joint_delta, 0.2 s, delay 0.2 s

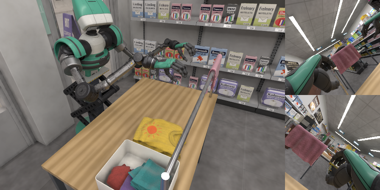R joints 68 28 -36 95 14 -54 35, 738 -128 281, 67 9 -74, 73 10 67, 45, tips 15 17 124, 21 76 125, 4 76 125, -13 77 122, -27 79 109. L joints 44 23 2 98 63 -49 -29, 690 225 255, 68 -38 -63, -55 30 -78, 45, tips 15 -17 125, 21 -76 126, 4 -77 126, -13 -78 122, -28 -79 110. Torso joints 171. Base. Camera 929 -877 666, -40 74 -55, 89 47 -2

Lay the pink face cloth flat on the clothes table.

R500451490448395620546501t500500500i500500500m500500500r500500500l500499500 L566417456441360601545501t500500500r500500500l500500500 B500500500
